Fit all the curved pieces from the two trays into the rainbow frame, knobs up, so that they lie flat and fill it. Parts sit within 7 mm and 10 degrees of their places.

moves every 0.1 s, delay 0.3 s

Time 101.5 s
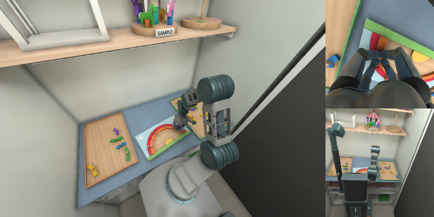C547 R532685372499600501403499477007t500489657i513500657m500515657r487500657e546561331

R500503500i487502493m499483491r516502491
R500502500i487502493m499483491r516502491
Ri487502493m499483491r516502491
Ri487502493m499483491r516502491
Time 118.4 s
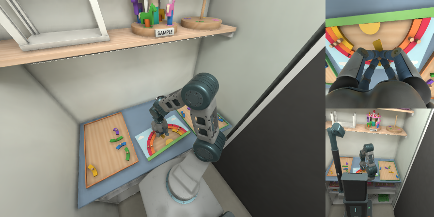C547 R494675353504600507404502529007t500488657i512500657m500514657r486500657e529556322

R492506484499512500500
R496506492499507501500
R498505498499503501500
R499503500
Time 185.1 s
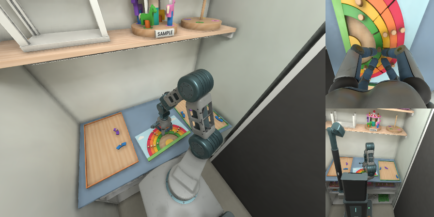C546 R502681365500600501508499600023t500478657i520500657m500519657r481500657e529557332

R532501535500481500500
R533501536500482500500
R533501537501482500500
R533501536501481500500
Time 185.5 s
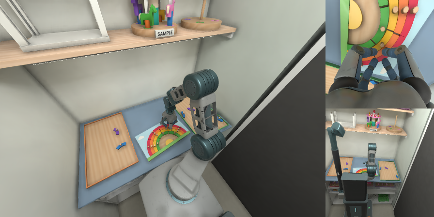C547 R513680377500600500481500598024t500478657i521500657m500521657r479500657e534559336

R533500536501481499500
R533500536500481499500
R531501535500481500500
R530501533500481500500e515517516
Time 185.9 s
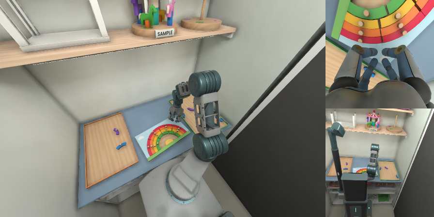C547 R527680392499600500455499589024t500479657i521500657m500521657r479500657e541563344

R526501529501482499500
R521503522501483499500
R514505516501485500500
R508506510500489500500
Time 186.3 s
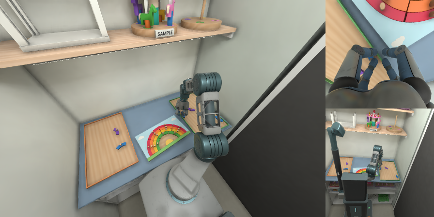C547 R540680407499600500432500574024t500479657i521500657m500521657r479500657e547569351

R504506505500494500500
hold
R500502500
hold
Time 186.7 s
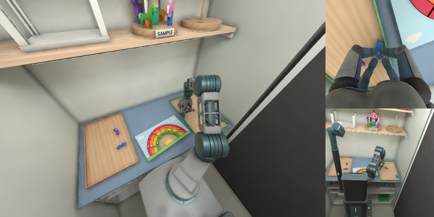C547 R547682414500600500418500558024t500479657i521500657m500521657r479500657e550574356

hold
R500501500
hold
hold
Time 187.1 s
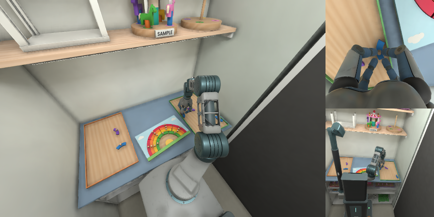C547 R547683415500600500417500556024t500479657i521500657m500521657r479500657e550575357

hold
R501506500
R501511500500499500500
R501513500
R500511500t500504500i495500500m500495500r505500500
R500508500
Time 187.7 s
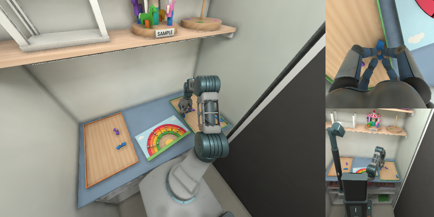C547 R547683415500600500417500556024t500479657i521500657m500521657r479500657e550575357

R500505500t500504500i495500500m500495500r505500500
Rt500504500i495500500m500495500r505500500
R500501500t500504500i495500500m500495500r505500500
Rt500504500i495500500m500495500r505500500
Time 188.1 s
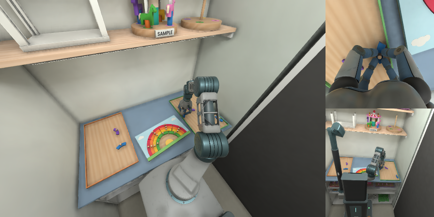C547 R548688414500600500417500555018t500481657i518500658m500519658r482500658e550578359

Rt500504501i500500499m500499500r500500499
R500498500t500502499i495500497m500495497r505500497
R500495500t500505496i489500494m500489494r511500494
R499489500t500508494i483500491m500483490r517500491
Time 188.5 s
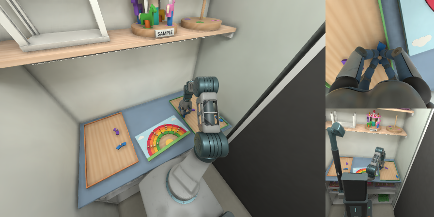C547 R548689415500600500417500555010t500485657i514500658m500514658r486500658e550578359

R499484499t500509495m500484491
R498481497500497500500t500508496r515500492
R497480494500494500500
R494483487500490500500
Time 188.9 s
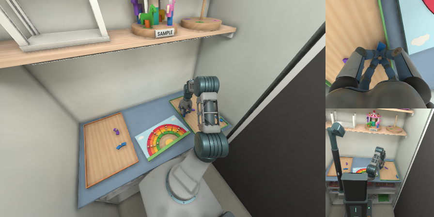C547 R548687415500600500417500555008t500486657i514500657m500514658r487500657e550576358

R490488479500487500500i485500492
R485493470500484500500
R481497463500483500500
R478499459500483500500
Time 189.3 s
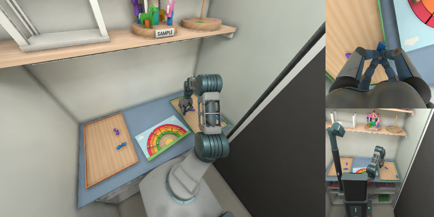C547 R546678412500600500413500549007t500487656i513500657m500513657r487500657e550571353

R477500456499483500500e496487472
R477501455499483500500
R477501454499483500500
R476501454499483500500
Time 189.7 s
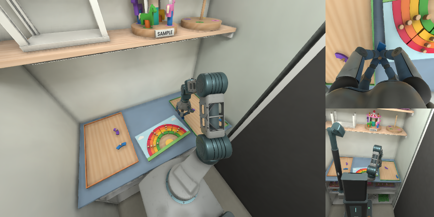C547 R539676397500600501404499526007t500487656i513500657m500513657r487500657e548564343

R476501455500484500500
R479501457500484500500
R480501461499483500500
R483502469499484500500
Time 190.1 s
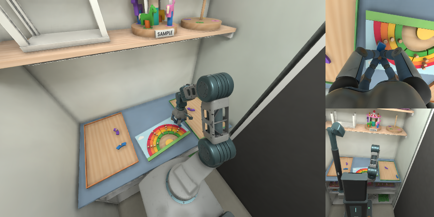C547 R529677378500600501400500502007t500487656i513500657m500513657r487500657e545559331

R488504477499486500500
R493506487499489500500
R496507493499493500500
R498505497
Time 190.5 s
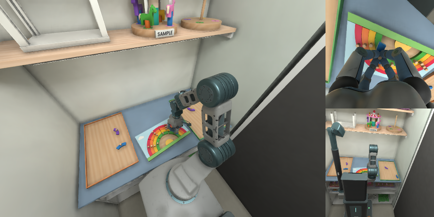C547 R521677362500600501402500478007t500487656i513500657m500513657r487500657e543555323

R499503499500499501500
hold
R501501500500500500500
hold
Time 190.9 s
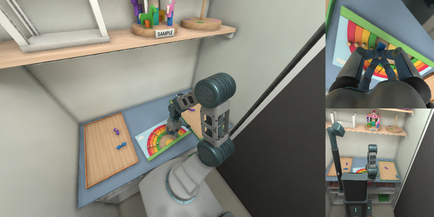C547 R518679358500600500406500467007t500487656i513500657m500513657r487500657e541556323

R500500500
hold
R500503501
R500507500
R500511500
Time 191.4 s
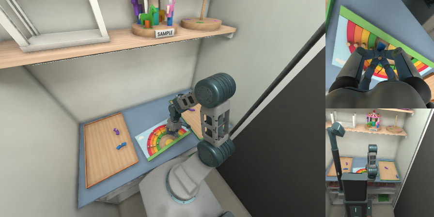C547 R518680358500600500406500467007t500487656i513500657m500513657r487500657e541556323

R500512499
R500511500
R500510500
R502509501
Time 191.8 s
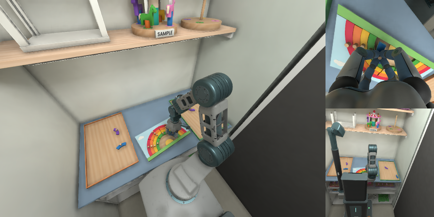C547 R519683358500600500406500467007t500487656i513500657m500513657r487500657e540557325

R507508503
R508506504
R505504502
R501503500
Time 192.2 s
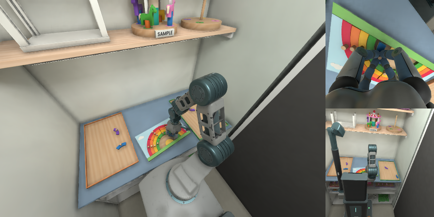C547 R519687358500600500406500467007t500487656i513500657m500513657r487500657e538558328

hold
R500501500
hold
hold
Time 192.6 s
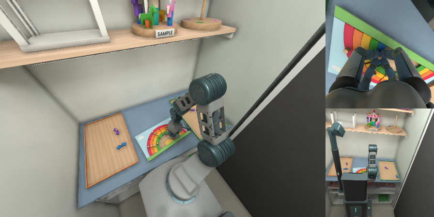C547 R521688359500600500406500467007t500487656i513500657m500513657r487500657e539559330

Rt500504498i492500496m500492496r508500496
Rt500501500i499500500m500500499r499500500
Rt500498500i502500500m500502500r498500500
Rt500496500i504500500m500504500r496500500
Rt500493500i507500500m500507500r493500500
Rt500493500i508500500m500507500r492500500
Rt500496501i508500500m500505500
Ri506500500m500502500r497500500
R500498500i502500500
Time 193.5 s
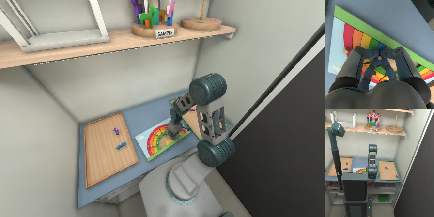C547 R521688359500600500406500467016t500483657i517500657m500517657r483500657e538560330

R500494500i499500500r501500500
R502489501500501500500i498500500
R505485502500502500500i498500500
R510484504500503500500
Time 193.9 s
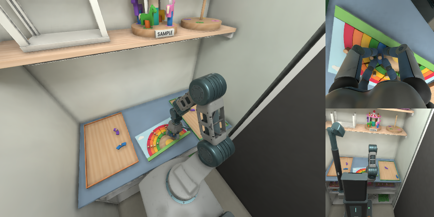C547 R521688359500600500406500467024t500478658i524500657m500522657r478500657e539559329

R518487507500504500500
R527492511500505500500
R536497515500506499500
R543501517500506499500e520505501
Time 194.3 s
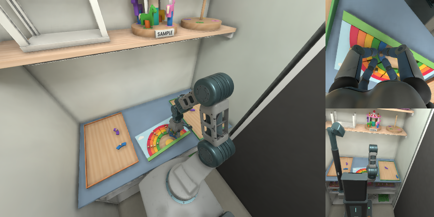C547 R523682360500600500405500469024t500478658i522500657m500522657r478500657e542557325

R547501519501506499500
R550501519501506499500
R550501520501506499500
R549501520501506499500
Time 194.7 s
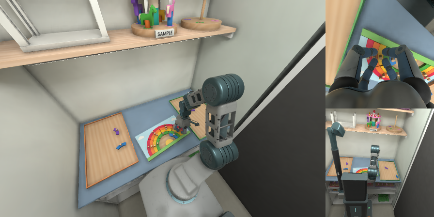C547 R535680365500600500403500476024t500478658i522500657m500522657r478500657e550557324

R549500520501506500500
R549500520501506500500
R550501520501506499500
R550501520501506499500
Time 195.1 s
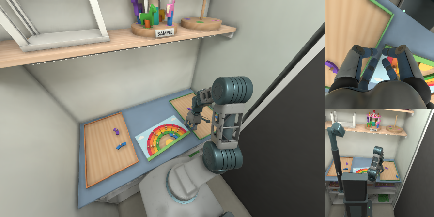C547 R556680373501600501401501484024t500478658i522500657m500522657r478500657e559559327

R549501520501506499500
R549501520501506499500
R549500520501505499500e523517510
R549500520501505499500e523518510
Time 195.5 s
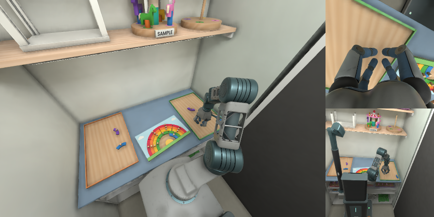C547 R579680382501600502400502494024t500478658i522500657m500522657r478500657e568563331

R550501519501506499500e523520512
R547501519501506499500e521520513
R544501518501506499500e519520512
R538501515501506499500e516519511
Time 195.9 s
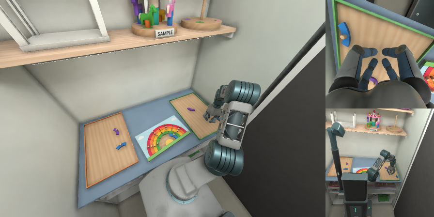C547 R600680391502600502400502502024t500478658i522500657m500522657r478500657e578570336

R529504512501505499500e512517509
R520505508501504499500
R511506505501503499500
R505506502
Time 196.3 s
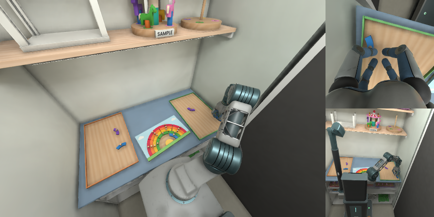C547 R619680398503600503401503511024t500478658i522500657m500522657r478500657e586579342

R502504501500501499500
hold
hold
R499501500
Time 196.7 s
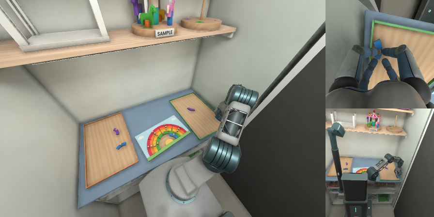C547 R624682400504600503401503515024t500478658i522500657m500522657r478500657e589583344

hold
hold
R500506501
R501511501
R501513501
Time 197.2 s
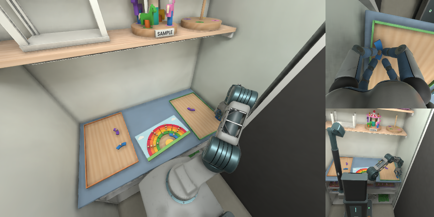C547 R625683400504600503401504516024t500478658i522500657m500522657r478500657e589584344

R500511500t500505500i496500500m500495500r505500500
R499508500
R500505500t500506500i496500500
Rt500506500i496500500m500495500r505500500
